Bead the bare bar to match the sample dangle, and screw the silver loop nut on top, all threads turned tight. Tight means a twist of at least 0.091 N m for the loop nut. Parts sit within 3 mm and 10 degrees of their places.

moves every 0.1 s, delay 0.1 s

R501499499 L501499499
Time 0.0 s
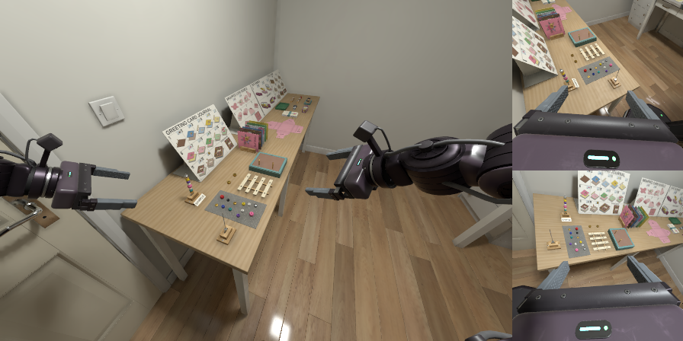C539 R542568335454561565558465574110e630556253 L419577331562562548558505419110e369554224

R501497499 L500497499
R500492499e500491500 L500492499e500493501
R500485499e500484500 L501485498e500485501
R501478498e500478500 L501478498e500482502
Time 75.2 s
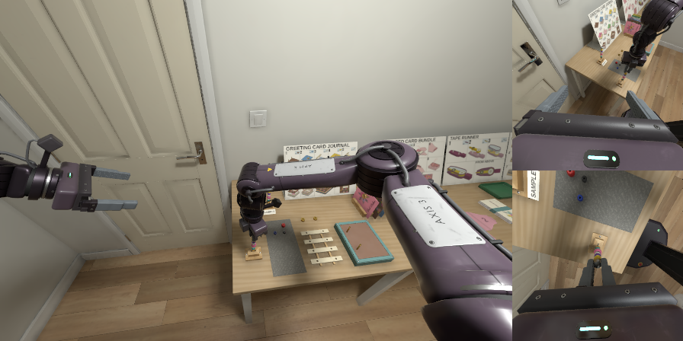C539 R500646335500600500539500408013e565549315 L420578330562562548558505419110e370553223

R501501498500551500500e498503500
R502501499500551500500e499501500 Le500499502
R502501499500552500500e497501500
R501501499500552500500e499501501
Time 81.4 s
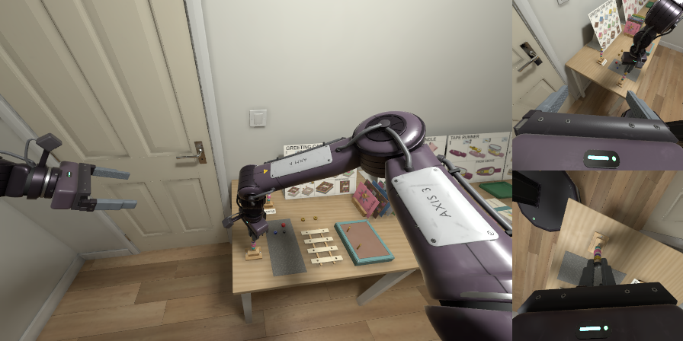C539 R499645335500600500451500587013e559534313 L420577330562562548558505419110e370553223

R501500499500551500500
R501499499500551499500
R501499499500551500500
R502499499500551500500
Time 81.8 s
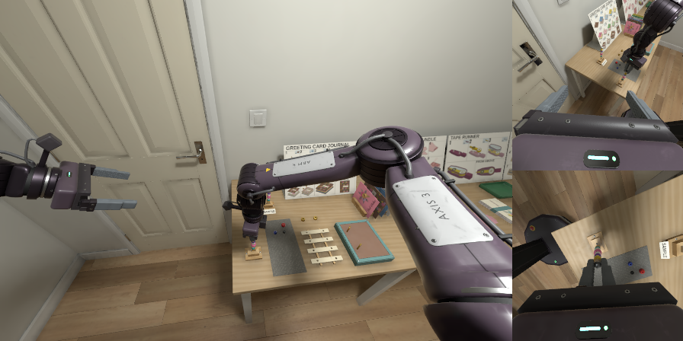C539 R500645335500600500537500593013e563543314 L420577330562562548558505419110e370553223

R502500499500551500500
R501500500500552500500
R501499500500552499500e498507501
R502499499500551499500e494500500
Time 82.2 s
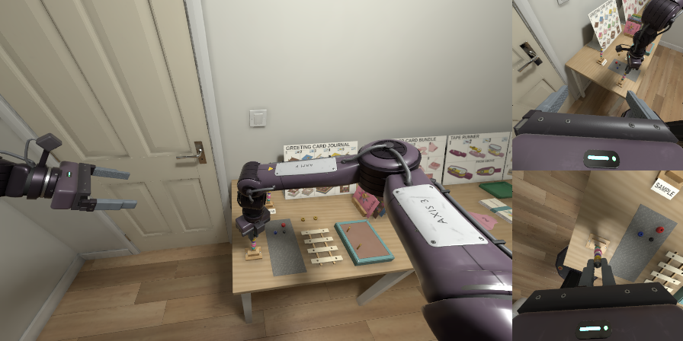C539 R499645335500600500588500547013e565548314 L420577330562562548558505419110e370553223

R502499499500551499500e495499500
R502499499500551499500e496499500 Le500500503
R502499499500551499500e497500501
R502499498500551499500e497499501
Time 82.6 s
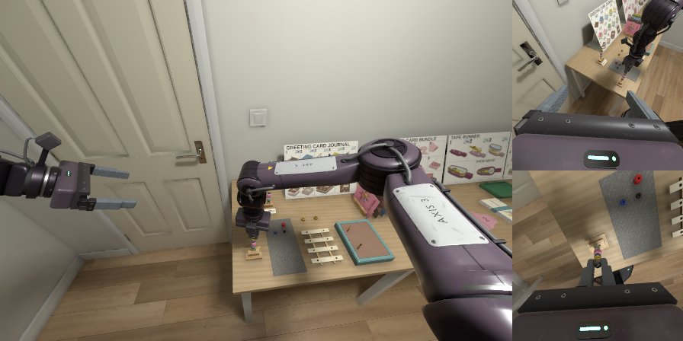C539 R500645335500600499596500471013e565548314 L420577330562562548558505419110e370554223

R502499498500552499500e497501500 Le500505505
R501500499500552499500e495501500
R501500499500551499500e496501500 Le500506505
R501499499500551500500e496500500
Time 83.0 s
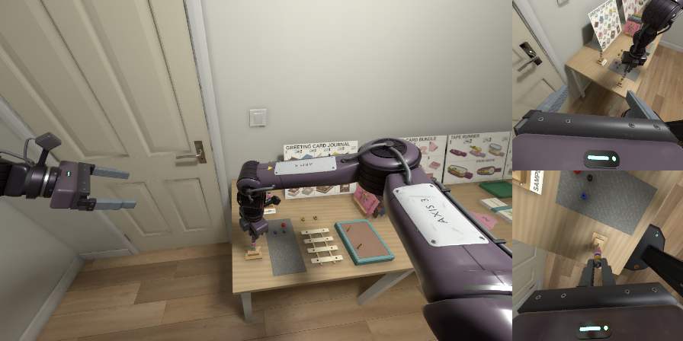C539 R500644335500600500538500407013e565547314 L420577330562562548558505419110e370553223

R501499499500552500500
R501499499500552500500e499501501
R502499499500551500500e498499500 Le500500503
R501499499500551500500e496496500
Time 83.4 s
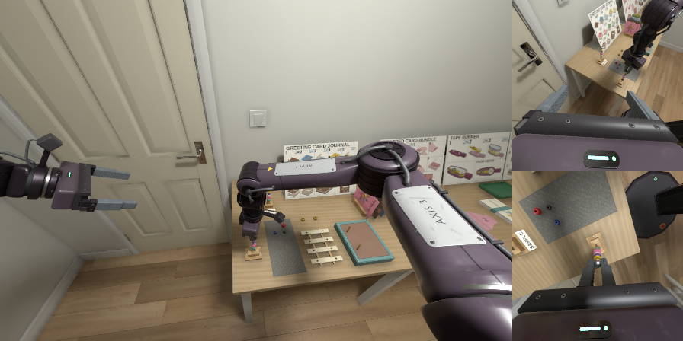C539 R499646335500600499469499405013e565549314 L420578330562562548558505419110e370554223

R501500499500551500500
R501499499500551500500e501510500
R501499499500552500500
R502499499500548500500e501510500 Le500502503
